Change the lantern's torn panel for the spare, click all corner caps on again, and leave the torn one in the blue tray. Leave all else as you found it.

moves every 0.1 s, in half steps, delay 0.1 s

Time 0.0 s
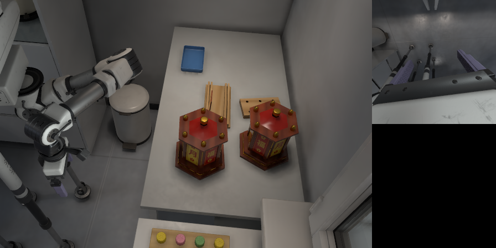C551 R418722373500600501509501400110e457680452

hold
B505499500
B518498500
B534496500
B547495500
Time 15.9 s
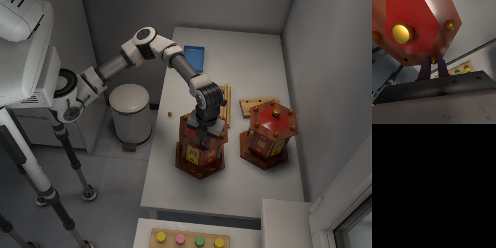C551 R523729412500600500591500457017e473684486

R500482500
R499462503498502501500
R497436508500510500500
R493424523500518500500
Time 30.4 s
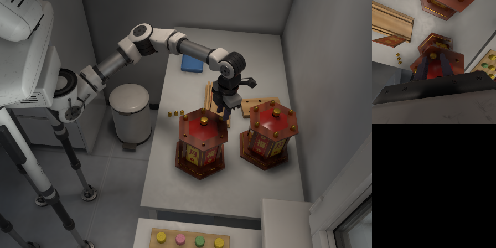C551 R540724440500600500547500412030e469684492

R495526504
R496532502
R498530501
R500524500
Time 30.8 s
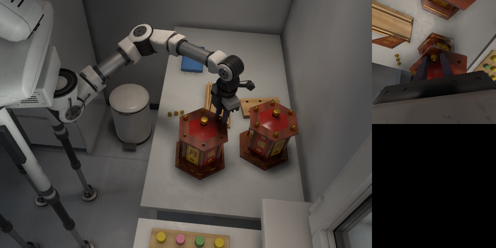C551 R539728440500600500547500412030e468686493

R500518500
hold
hold
R500504500500500500470
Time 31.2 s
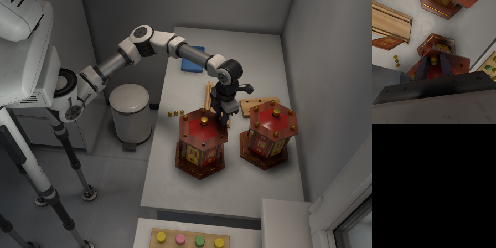C551 R539731440500600500547500412030e468688494

hold
hold
hold
hold
hold
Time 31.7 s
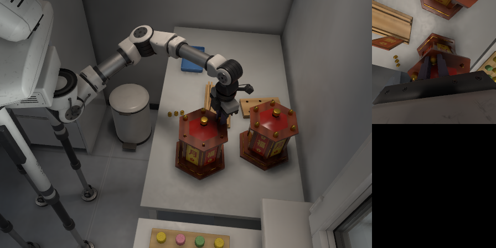C551 R539731440500600500547500412017e468688494

hold
hold
R500504500507500505500
R502502499515500508500
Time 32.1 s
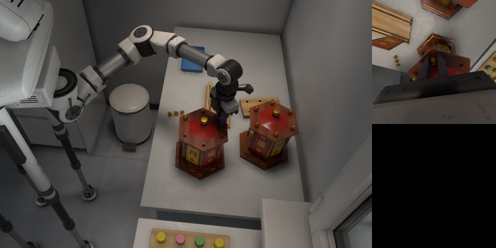C551 R539731440500600500547500412017e468688494

R500502500521500512500
R500502500519500511500
R499496503504500503500
R500492504488500493500
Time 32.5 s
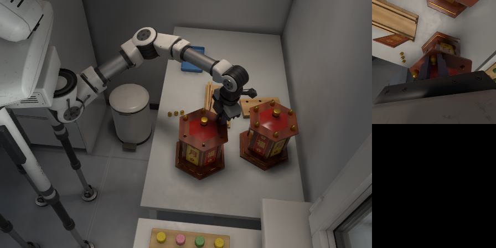C551 R539731440493599512547514413017e472685488

R499492503481500489500
R499494498482500491500
R501498497
hold
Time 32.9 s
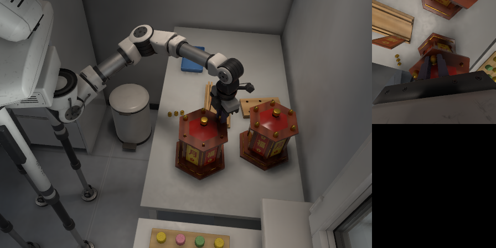C551 R539729440500600500547500412017e469687493

hold
hold
R500482500
R496464502
R480456514500502500500
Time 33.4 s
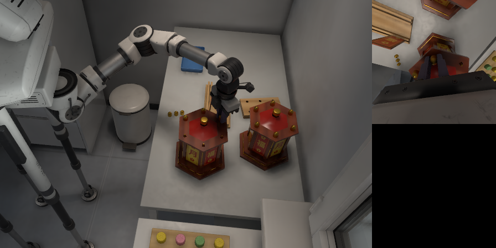C551 R539728440500600500547500412017e468686493

R461458530500506500500e463476529
R438472547500508500500e442480550
R423488557500510500500
R416508560500510500500
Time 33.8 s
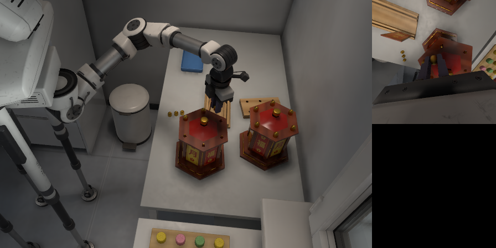C551 R534721444500600500545500411017e461682499

R416522560498510501500
R420536559499510503500
R424546554501512502500
R429558550500512500500
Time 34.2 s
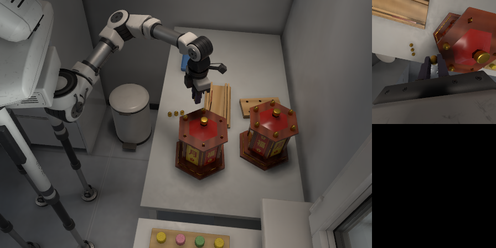C551 R514724458500600500538500407017e445685513

R436568546500510500500
R444578540498510501500
R452586534500510500500
R460592528500510500500
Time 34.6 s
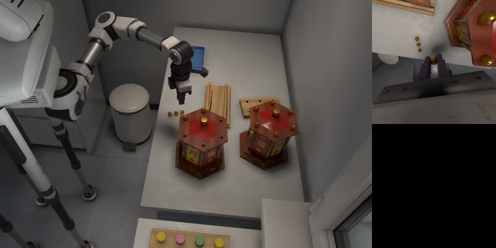C551 R502736467501600500531500405017e430694523

R468596522500510500500
R477600516500510500500
R483600510500510500500
R491588504500508500500
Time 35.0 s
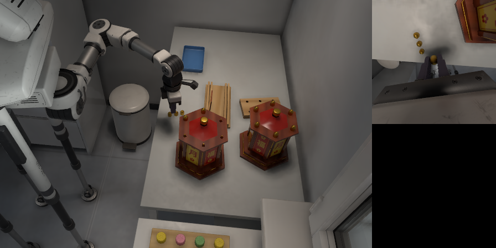C551 R494759473500600500523500403017e421706527

R496572502
R498552501
R500534500
R499520498
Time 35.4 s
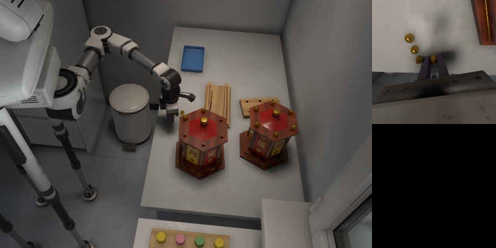C551 R492774474500600500519500402017e420714528

R500512500500500500513
R500506500
hold
R500502500
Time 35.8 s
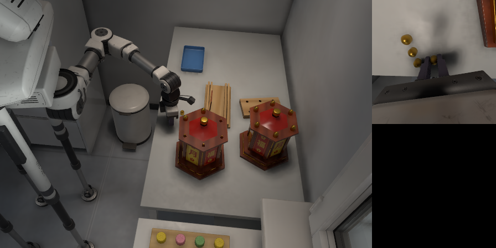C551 R492777474500600500519500402017e420715528

hold
hold
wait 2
R499476503
R499448503500498500500
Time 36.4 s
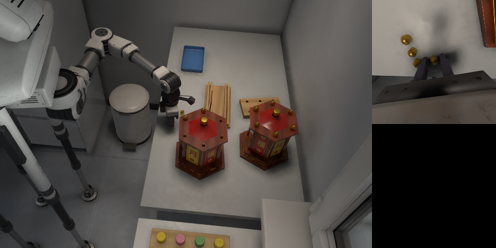C551 R492777474500600500519500402030e420715528

R502430499500488500500
R504428498500476500500
R511422495500468500500
R514416489501466502500
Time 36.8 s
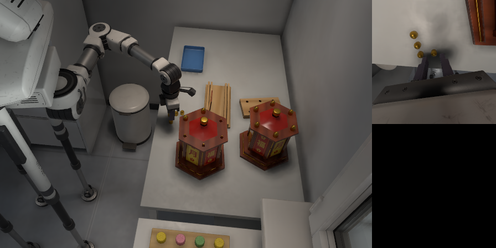C551 R493765474500600500528500404030e420708528

R521414483501464502500
R526418481500464500500
R533422475500464500500
R537424471500464500500
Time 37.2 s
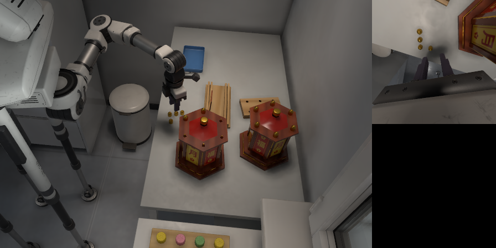C551 R497747471500600500552500414030e425697525

R544428468500462500500
R547434464500462500500
R552440460498464501500
R555444458500464500500
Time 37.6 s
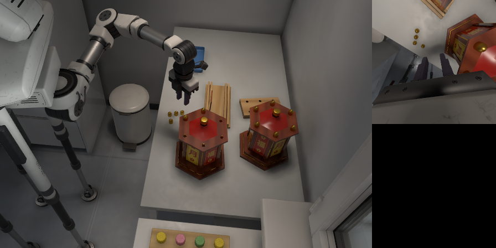C551 R506732464500600500573500431030e435687519

R561452455500464500500
R560462453500466500500
R552482460500476500500
R541500469500486500500
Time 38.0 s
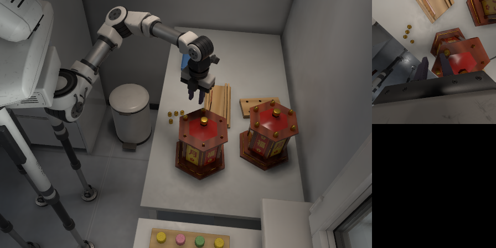C551 R518721454500600500588500452030e447679508

R523516482
R508522494
R500516500
hold
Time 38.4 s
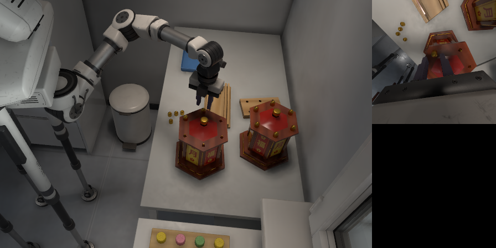C551 R523723450499600500591500458030e453679504

hold
hold
R499514498
R499528498
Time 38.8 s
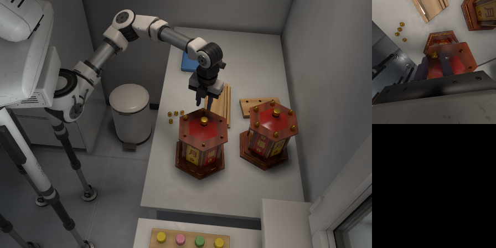C551 R523724450500600500591500458030e453679505

R499534498
R500530500
R500524500
R500516500
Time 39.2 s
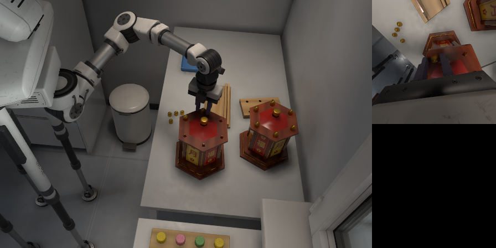C551 R523730450500600500591500458030e453682506

R500508500
hold
R500504500500500500470
hold
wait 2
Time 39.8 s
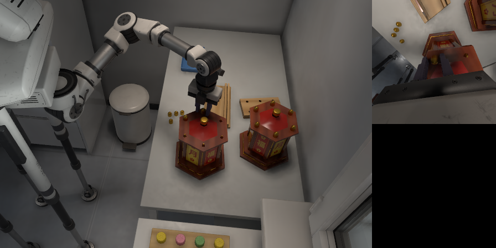C551 R523731450500600500591500458030e453683506

hold
hold
hold
hold
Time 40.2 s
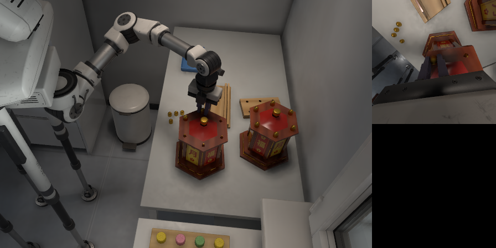C551 R523731450500600500591500458017e453683506

R502502499503500507500
R502502499508502516500
R500502500510502522500
R500502500509500518500
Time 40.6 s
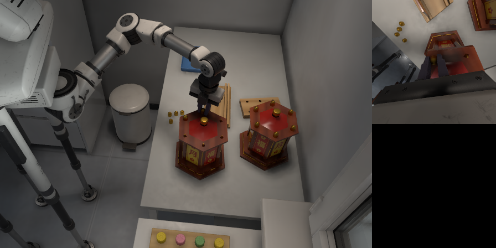C551 R523731450493600503590508457017e456682504

R498496501501500502500
R496492502494500487500e474492519
R498490501491500482500e467492525
R502492499492500484500
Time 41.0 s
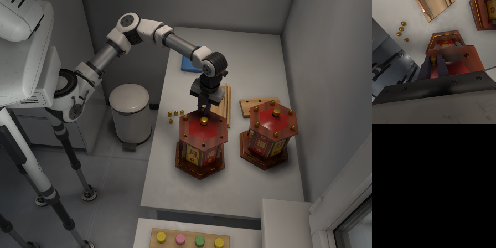C551 R523730450492600504590509457017e457681503

R504498498493500490500
hold
R500500500500500500500
hold
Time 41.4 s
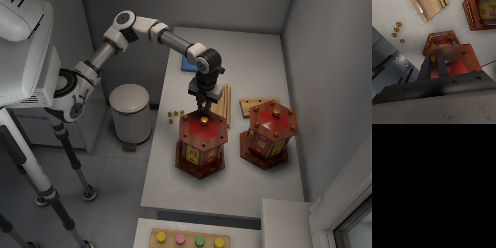C551 R523729450500600499590500457017e453681506

hold
R500482500
R496468502
R486474513500508500500
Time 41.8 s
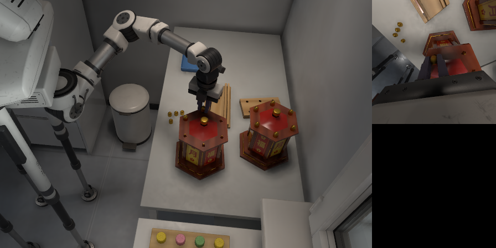C551 R523727450500600500590500457017e453680505

R475494527500518500500
R463516542500528500500
R454532551500532500500
R452544552500536500500
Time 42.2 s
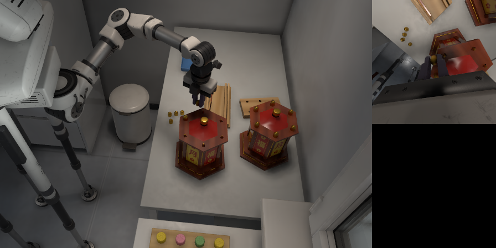C551 R517727456500600500583500444017e448681509

R453550549500536500500
R457558545500536500500
R462564541500536500500
R466568536500538500500
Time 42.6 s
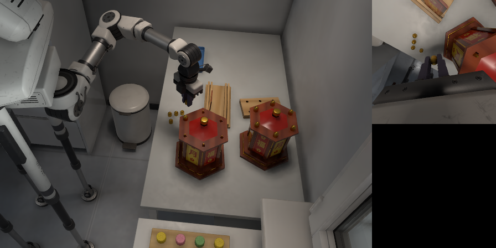C551 R509737465500600500568500427017e436689519

R471572532500538500500
R475576527500536500500
R479578521500536500500
R485580516502536499500
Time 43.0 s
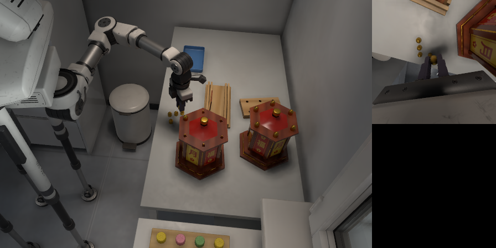C551 R502752472500600500546500411017e429700525

R488582512502536499500
R494576505500528500500
R496566502500518500500
R498548501500508500500
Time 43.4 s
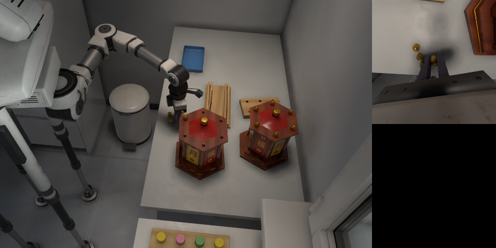C551 R500771475500600500522500402017e426709527

R498534501
R500520500
R500514500500500500513
hold
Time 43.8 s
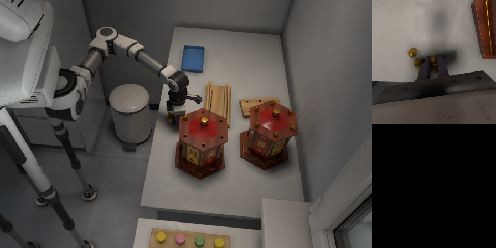C551 R499777475500600500519500402017e426713527

hold
hold
hold
hold
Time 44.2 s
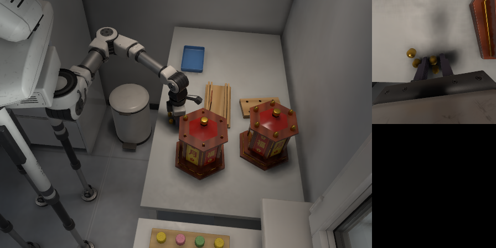C551 R500777475500600500519500402029e426713527

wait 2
R500478504
R500448504
R500426500500504500500
R501418497500510500500
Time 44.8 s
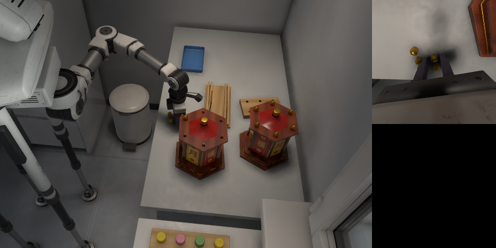C551 R500774475500600500519500402030e425711527

R503410492500512500500
R503402483500514500500
R505400473500514500500
R509404467500514500500
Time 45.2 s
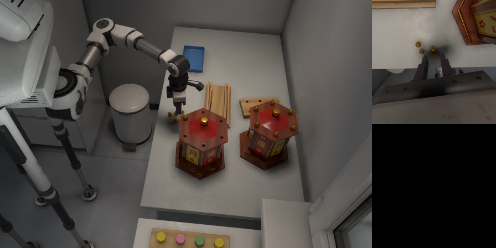C551 R500754473500600500511500401030e426702526

R510408457500514500500
R511414448500514500500
R513420438501514502500
R514428429501514502500
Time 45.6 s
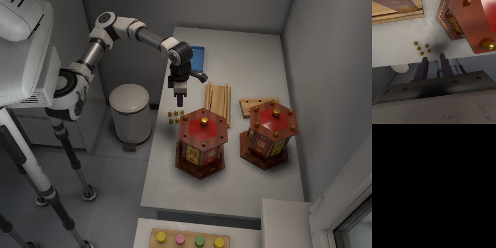C551 R502734464500600500501500400030e433692521

R516440419500514500500
R517454416500514500500
R516478428500510500500
R512502446500506500500
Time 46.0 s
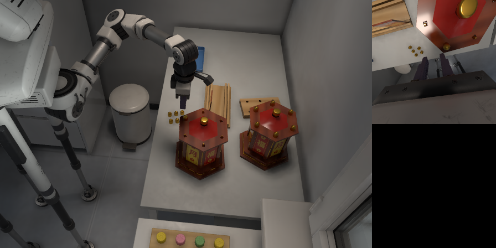C551 R505721448500600500491500400030e445684512

R506518471
R502524490
R500518500
hold
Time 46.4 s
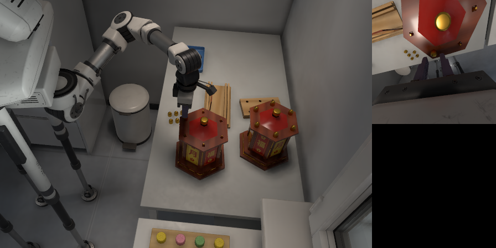C551 R507723441500600500488500401030e451684509

hold
hold
R502514499
R504526498
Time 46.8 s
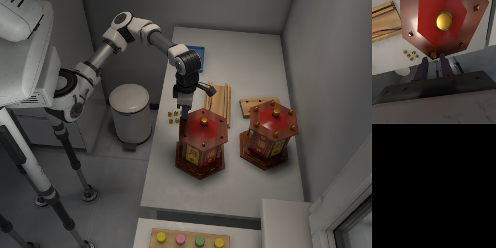C551 R507724441500600500488500401030e451684509

R502532499
R500530500
R500524500
R500516500
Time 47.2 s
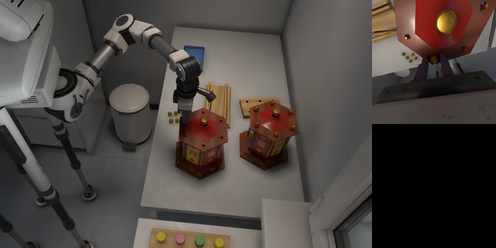C551 R507730441500600500488500401030e451687510

R500508500
hold
R500502500500500500470
Re496492500
hold
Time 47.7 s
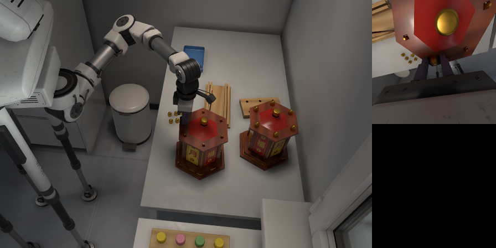C551 R507732441500600500488500401030e451688510

hold
hold
hold
hold
